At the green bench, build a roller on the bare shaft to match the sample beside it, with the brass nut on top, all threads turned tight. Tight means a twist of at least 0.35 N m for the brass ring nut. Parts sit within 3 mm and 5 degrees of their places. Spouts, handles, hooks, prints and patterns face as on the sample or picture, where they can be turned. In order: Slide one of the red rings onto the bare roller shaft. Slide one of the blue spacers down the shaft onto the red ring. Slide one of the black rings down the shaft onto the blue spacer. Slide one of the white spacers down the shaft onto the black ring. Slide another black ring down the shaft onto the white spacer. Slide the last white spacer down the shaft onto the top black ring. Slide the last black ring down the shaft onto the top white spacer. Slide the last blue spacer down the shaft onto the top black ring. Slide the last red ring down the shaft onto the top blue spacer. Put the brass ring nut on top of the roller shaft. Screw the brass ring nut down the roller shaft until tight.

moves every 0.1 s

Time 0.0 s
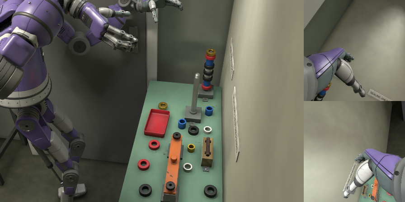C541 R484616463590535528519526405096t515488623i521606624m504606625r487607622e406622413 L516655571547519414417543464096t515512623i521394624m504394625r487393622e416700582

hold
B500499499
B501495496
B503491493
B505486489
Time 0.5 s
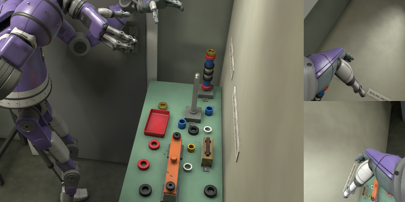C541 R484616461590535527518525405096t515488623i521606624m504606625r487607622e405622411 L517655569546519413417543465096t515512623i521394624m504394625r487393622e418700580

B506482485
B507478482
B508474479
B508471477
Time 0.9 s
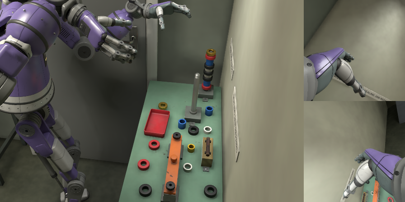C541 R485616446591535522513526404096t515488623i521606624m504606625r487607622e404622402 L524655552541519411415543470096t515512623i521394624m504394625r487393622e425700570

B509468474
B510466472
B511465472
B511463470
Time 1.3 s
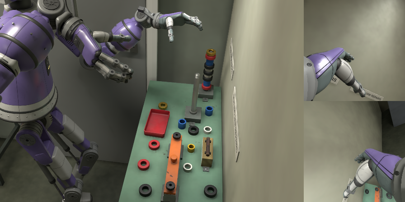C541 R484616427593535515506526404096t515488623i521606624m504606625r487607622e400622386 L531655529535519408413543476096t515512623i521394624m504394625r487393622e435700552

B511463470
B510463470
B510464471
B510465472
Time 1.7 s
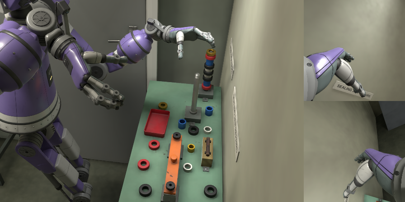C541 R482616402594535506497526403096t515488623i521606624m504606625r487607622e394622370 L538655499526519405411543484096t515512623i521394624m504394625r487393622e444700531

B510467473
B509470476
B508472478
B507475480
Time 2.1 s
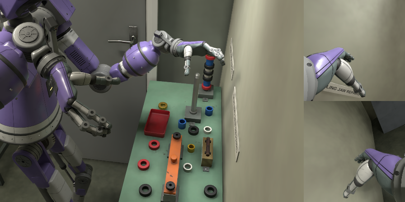C541 R477616378594535498489526404096t515488623i521606624m504606625r487607622e388622356 L542655470518519403410543492096t515512623i521394624m504394625r487393622e451700513

B507479482
B506483486
B504487490
B502492493
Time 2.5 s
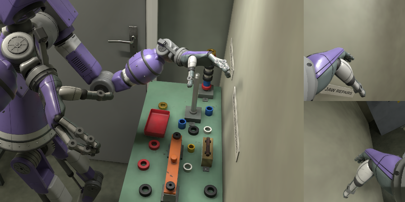C541 R474616367594535494484526405096t515488623i521606624m504606625r487607622e384622349 L543655457514519403410543496096t515512623i521394624m504394625r487393622e454700503

B501496496
hold
hold
hold
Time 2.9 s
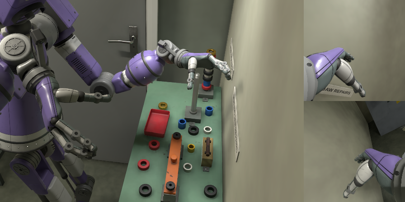C541 R473616365594535493484526405096t515488623i521606624m504606625r487607622e383622348 L543655454513519403410543497096t515512623i521394624m504394625r487393622e454700501

hold
hold
R501502500 L500503500
R504510500500500501500e510513497 L502513500500500501500e502511511
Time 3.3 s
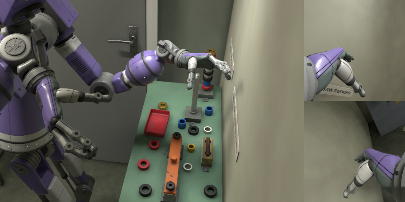C541 R474616365594535493483526405096t515488623i521606624m504606625r487607622e383622348 L543656454513519403410543497096t515512623i521394624m504394625r487393622e454700501

R508522499501500503500e523532493 L503524500500500502500e505524520
R516540498501500507500e528537493 L502531500500500502500e506532522
R522552496501500509500e524531495 L500525500e507532521
R520551497501500509500e518526497 L499518500e508529518
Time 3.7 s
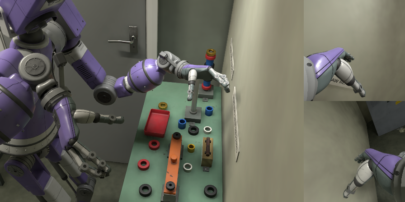C541 R480634364589544494481525405096t515488623i521606624m504606625r487607622e393636345 L544668454512520403409541497096t515512623i521394624m504394625r487393622e455712510

R515545498501500507500e515525498 L498514500e509526516
R511539498501500506500e512524498 L498511501500500499500e510524516
R507526499501500504500e509519499 L499505501500500498500e513521514
R503511500 L499497500499500498500e511510513
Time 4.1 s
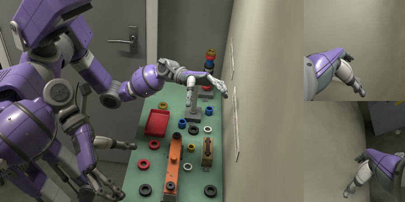C541 R485650364585552495479525405096t515488623i521606624m504606625r487607622e399646344 L543674454513520403409542497096t515512623i521394624m504394625r487393622e460723517

R500501500 L499495500
hold
hold
hold
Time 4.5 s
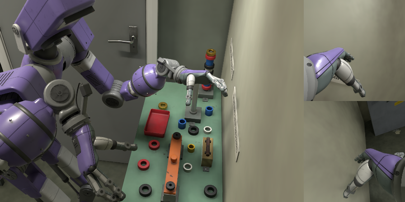C541 R485651364585552495479525406096t515488623i521606624m504606625r487607622e399647344 L543672454513519403410543496096t515512623i521394624m504394625r487393622e461723519

hold
Li499500500m500508500r500502501
Li497500500m500530494r500525500
Li495500500m501553474r501555484
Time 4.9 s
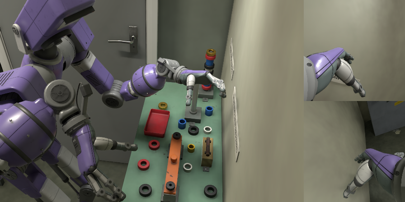C541 R485651364585552495479525406096t515488623i521606624m504606625r487607622e399647344 L543672454513519403410543496093t515512623i519394624m504413623r487407623e461723519

Li495500500m502553453r502561458
Lm502532456r502541445
Lm501511473r502513462
Lr501502483
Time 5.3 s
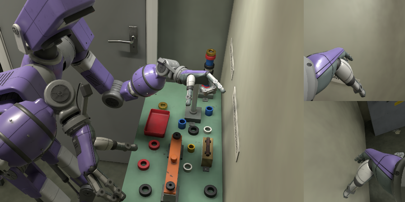C541 R485651364585552495479525406096t515488623i521606624m504606625r487607622e399647344 L543672454513519403410543496072t515512623i515395624m506456577r490460571e461723519

Lr500500495
hold
Lr500500498
hold
L497504501t500495502i500511502e497501506
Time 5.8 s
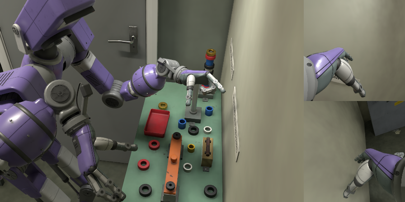C541 R485651364585552495479525406096t515488623i521606624m504606625r487607622e399647344 L543672454513519403410543496072t515512623i515395624m506457575r490460566e461723519

L492511502t500489502i500517502e492503516
L486521503501500500500t500489501i500516501e485506527
L480531503502500501500t500488500i500505500e477508529
L477537504504498503500t500490500i500503500e470511518
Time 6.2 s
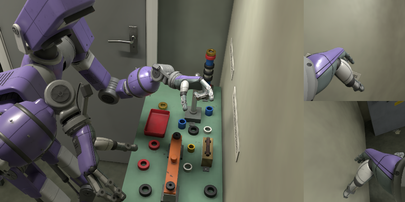C541 R486651364585553495479525406096t515488623i521606624m504606625r487607622e399647344 L537681455513521403409542497051t515500625i515411625m506457575r490460566e454726529

L475539504508497505500t500491501i500511500m500500499r500500499
L473540503510496508500t500499500i500502500r500499500
L474539503511495509500t500493500i500506500r500500499
L475539504513494509500t500500499i500495500r500500501e468507501
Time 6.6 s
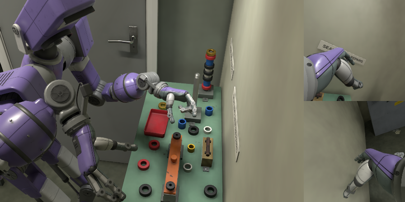C541 R486651364585552495479525406096t515488623i521606624m504606625r487607622e399647344 L526699457516535408406533496042t515493625i515416626m506457574r490459566e439731530

L476536503513494509500e474504505
L477535503513494509500e476503502
L478533502513495509500e481502502
L479533502513495509500e483501503
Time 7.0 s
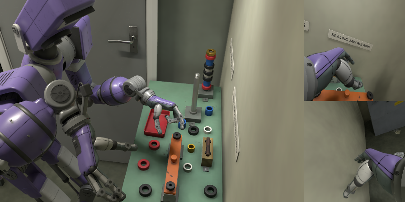C541 R485651364585552495479525406096t515488623i521606624m504606625r487607622e399647344 L517713459519552417403523492043t515493624i515413626m506457574r490460566e428733531

L479534503514494509500e483501500
L478535502513494509500e485500503
L477537502513494510500e484500501
L476539503513494510500e481500497
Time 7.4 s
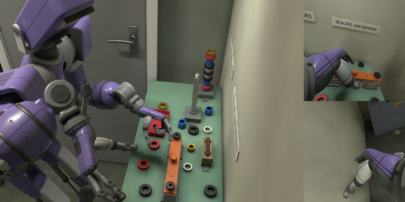C541 R485651364585552495479525406096t515488623i521606624m504606625r487607622e399647344 L506732461516572433401509486043t515493624i515413626m506457574r490460566e420733532

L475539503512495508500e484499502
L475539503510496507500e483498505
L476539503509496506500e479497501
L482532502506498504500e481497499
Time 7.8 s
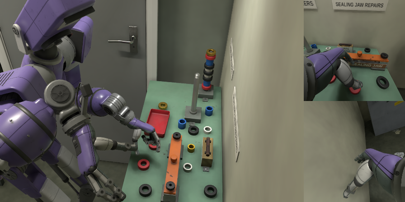C541 R486651364585552495479525406096t515488623i521606624m504606625r487607622e399647344 L496747462513582445402502480043t515493624i515413626m506457574r490460566e411732533

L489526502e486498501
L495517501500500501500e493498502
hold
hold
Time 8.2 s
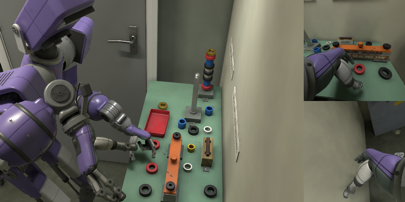C541 R485651364585552495479525406096t515488623i521606624m504606625r487607622e399647344 L492757463511585448402500479043t515493624i515413626m506457574r490460566e407731533

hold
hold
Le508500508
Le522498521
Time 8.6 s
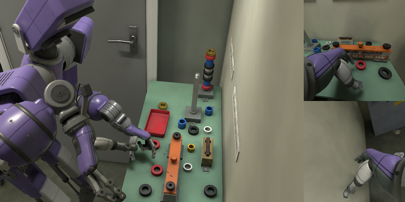C541 R485652363585552495479525406096t515488623i521606624m504606625r487607622e399647344 L492757463511585448402500479043t515493624i515413626m506457574r490460566e408731535

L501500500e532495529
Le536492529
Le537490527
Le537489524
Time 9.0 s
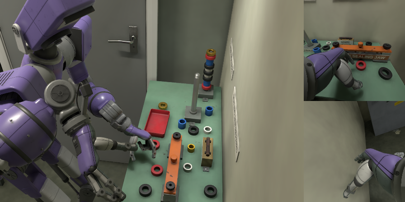C541 R486651364585552495479525406096t515488623i521606624m504606625r487607622e399647344 L492757463511585448402500479043t515493624i515413626m506457574r490460566e423728547

Le537487521
L501500500500499500500e533488514
L505500498500497500500e520496501
L508499495500495500500
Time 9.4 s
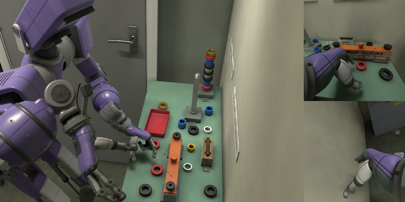C541 R486651364585552495479525406096t515488623i521606624m504606625r487607622e399647344 L493757463512585448403500477043t515493624i515413626m506457574r490460566e436724552

L508497493500490500500
L508496494500485500500
L507497495500483500500
L506497495500483500500
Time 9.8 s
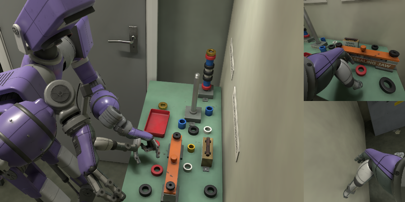C541 R485651364585552495479525406096t515488623i521606624m504606625r487607622e399647344 L497756460523584451410500457043t515493624i515413626m506457574r490460566e434729542

L505497495500482499500e495509470
L505498495500482499500
L506498494499483499500
L506498494499483500500
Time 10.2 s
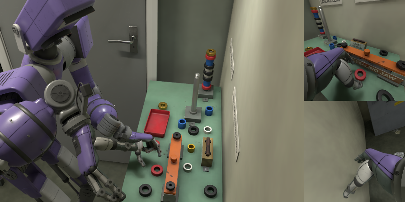C541 R485651364585552495479525406096t515488623i521606624m504606625r487607622e399647344 L500755459534584458422500437043t515493624i515413626m506457574r490460566e432733528

L506499495500482500500
L507500495500482499500
L507501494500483499500e503499470
L506503494500485499500e503498474
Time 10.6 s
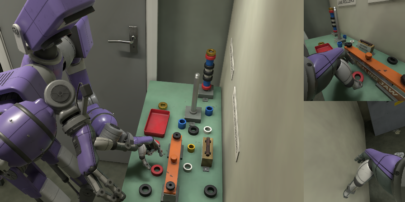C541 R485651363585552495479525406096t515488623i521606624m504606625r487607622e399647344 L503754456546583469444500417043t515493624i515413626m506457574r490460566e431733514

L504506496500490500500e497499480
L502508498500494500500e494500486
L500505499500497500500
hold
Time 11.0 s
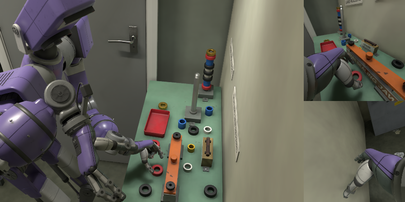C541 R486652364585553495479525406096t515488623i521606624m504606625r487607622e399647344 L505757455549583474454500411043t515493624i515413626m506457574r490460566e430733508

hold
L501508500
L501515499
L500518500
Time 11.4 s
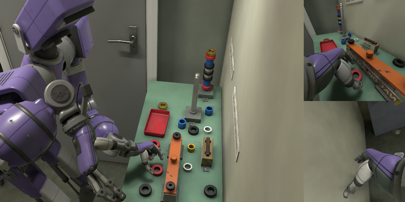C541 R486651364585552495479525406096t515488623i521606624m504606625r487607622e399647344 L505760455549583474454500411043t515493624i515413626m506457574r490460566e430733508

L500518500t500497500i500502500
L500515500t500494500i500504500
L499511500
Lt500495500i500504500
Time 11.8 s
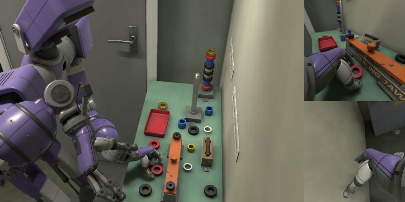C541 R486651364585552495479525406096t515488623i521606624m504606625r487607622e399647344 L505766455550583474454500411038t515489624i515416626m506457574r490460566e429733508

L500502500t500497500i500504500
Lt500497500i500504500
L500501500t499496500i500504500
Li500504500
Lt499496500i500505500
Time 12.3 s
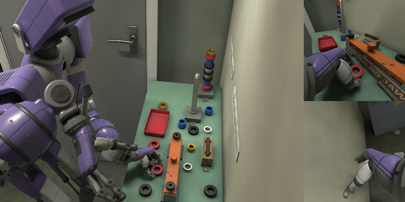C541 R486651364585552495479525406096t515488623i521606624m504606625r487607622e399647344 L505767455550583474454500411032t516485624i515419626m506457574r490460566e429733508

hold
Lt499496500i499505500
Lt499496500i499505500
L500500500i499506500
L499492501t500498499i500503499
